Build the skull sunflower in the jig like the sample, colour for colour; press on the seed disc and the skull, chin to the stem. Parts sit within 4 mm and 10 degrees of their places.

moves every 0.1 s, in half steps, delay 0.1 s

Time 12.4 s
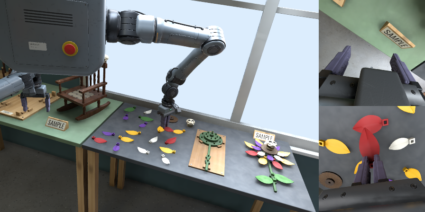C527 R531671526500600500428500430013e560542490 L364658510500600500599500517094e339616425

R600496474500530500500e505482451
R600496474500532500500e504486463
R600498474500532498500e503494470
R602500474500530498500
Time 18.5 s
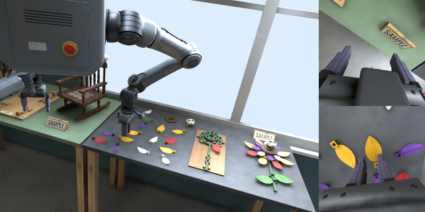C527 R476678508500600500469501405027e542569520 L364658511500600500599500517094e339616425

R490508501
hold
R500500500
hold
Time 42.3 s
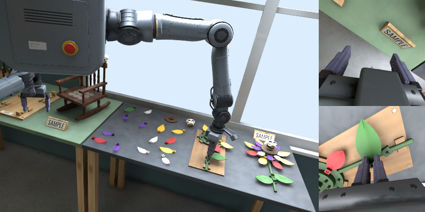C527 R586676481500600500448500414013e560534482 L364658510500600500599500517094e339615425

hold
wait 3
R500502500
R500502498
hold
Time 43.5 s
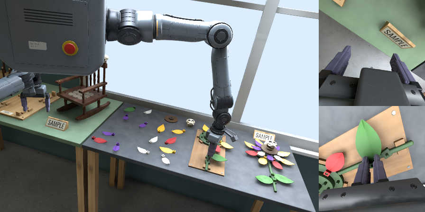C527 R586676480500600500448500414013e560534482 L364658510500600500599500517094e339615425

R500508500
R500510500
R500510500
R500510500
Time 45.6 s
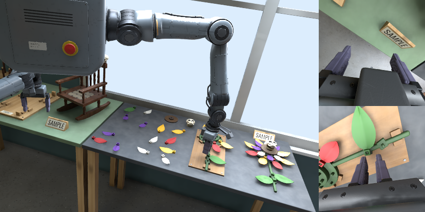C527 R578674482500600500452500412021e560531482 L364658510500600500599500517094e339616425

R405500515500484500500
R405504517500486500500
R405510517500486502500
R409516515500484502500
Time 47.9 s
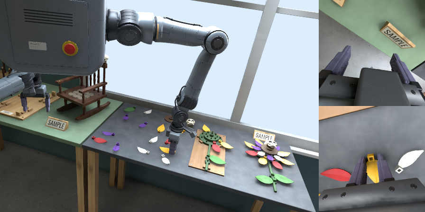C527 R540685489500600501472500404027e560541489 L364658510500600500599500517094e339616425

hold
hold
hold
R500498500500500500496
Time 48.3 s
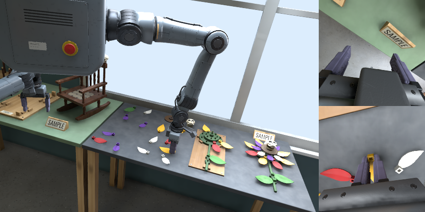C527 R540685489500600501472500404013e560541489 L364658510500600500599500517094e339616425

R502488504500500500496
R509478509500502500504
R527474526500506500500
R543472544500510500500
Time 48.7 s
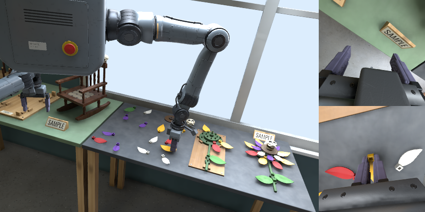C527 R541681491500600500471500404013e560539488 L364658510500600500599500517094e339616425

R558474557498516500500
R567478566500518500500
R569480570500518500500e501496490
R569484572500518500500
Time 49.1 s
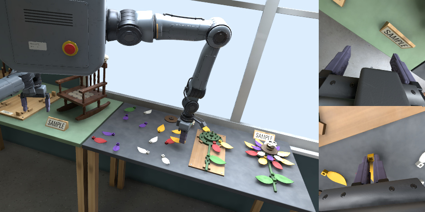C527 R555676504500600500460500408013e560533485 L364658510500600500599500517094e339616425

R569488572500518500500
R571492571500518498500
R571494571500520498500
R567498570500520500500
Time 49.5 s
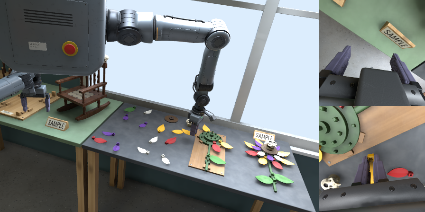C527 R570673520500600500447500415013e560535487 L364658510500600500599500517094e339616425

R560504560500516500500
R549510551500510498500
R531514533500506498500
R516514517
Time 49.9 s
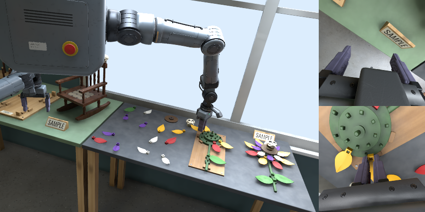C527 R583675532500600500438500422013e559543493 L364658510500600500599500517094e339616425

R507508505
hold
R502500500
hold
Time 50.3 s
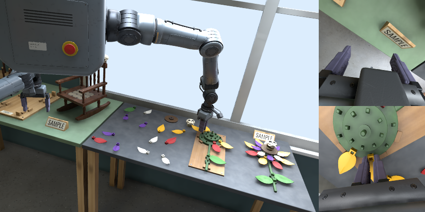C527 R584676534500600500438500422013e558546495 L364658510500600500599500517094e339616425

hold
R498502500
R498504502
R500506502
R500506500
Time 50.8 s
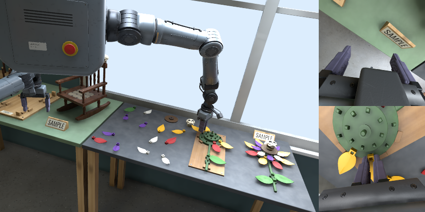C527 R584677534501600500438500422013e558546496 L364658510500600500599500517094e339616425

R500508498
R500512500
R500512500
R500510500
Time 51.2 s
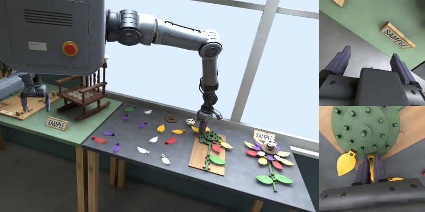C527 R584679534500600500438500422013e558548497 L364658510500600500599500517094e339616425

hold
hold
R498502500500500502510
R498502500500500502508
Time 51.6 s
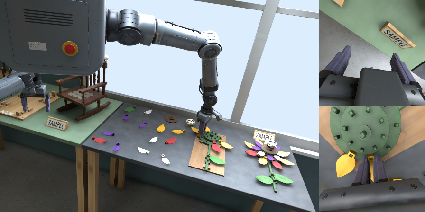C527 R584680534501600500438500422013e557548497 L364658510500600500599500517094e339616425

hold
R500502500
R502498500
R500486500
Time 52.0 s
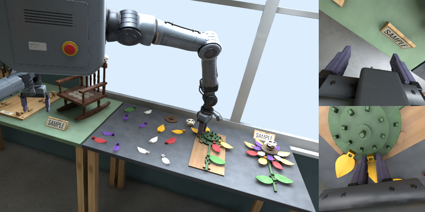C527 R584680534500600500438500422021e557549497 L364658510500600500599500517094e339616425

R494474503500498498500
R475472514500492500500
R453474529500486500506
R434480541500476500500
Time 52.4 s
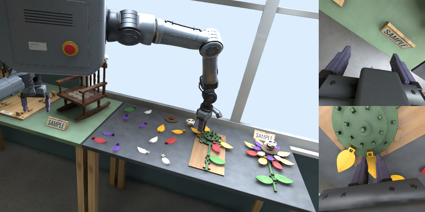C527 R582676535500600500440500420021e558545495 L364658510500600500599500517094e339616425

R424486546500468500500
R418492548500466500500
R418494546500464500500
R420496548500464500500
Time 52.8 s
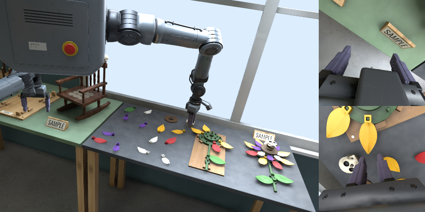C527 R566672545500600500459501409027e558545497 L364658510500600500599500517094e339616425

R420498548500466500500
R418500548500466502500
R420502546498464500500
R420502546498464500500
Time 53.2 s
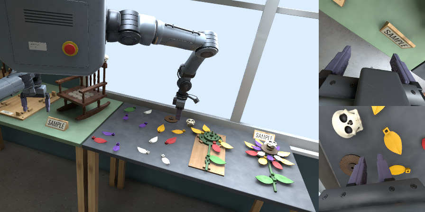C527 R548671555500600501485501401027e556549503 L364658510500600500599500517094e339616425

R418502548500466500500e476524547
R420504548500466500500e473524549
R420504548500466500500e469526551
R420506546500466500500
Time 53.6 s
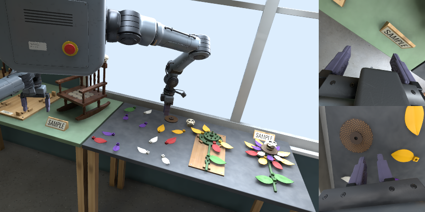C527 R530672566500600500512500401027e550555513 L364658510500600500599500517094e339616425

R418506548500464500500
R420508548500464500500
R420508548500466500500
R420510546500466500500
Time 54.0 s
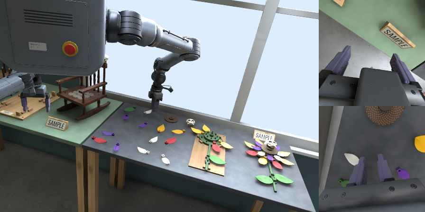C527 R512673577500600500539500408027e542562524 L364658510500600500599500517094e339616425

R420512546500466500500
R420512548500466500500
R422514548500466500500
R430516541500474500500
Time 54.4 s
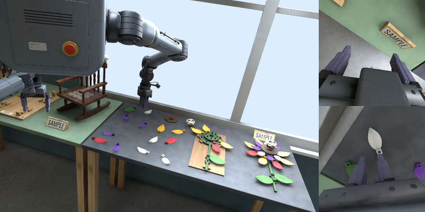C527 R494676587500600500562500421027e529567536 L364658510500600500599500517094e339616425

R443516532502484500500
R464516520502492500500
R481514512
R491508507
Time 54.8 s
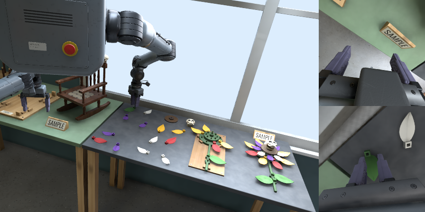C527 R481679595500600500573500431027e516571543 L364658510500600500599500517094e339616425

hold
hold
hold
hold
R502510502
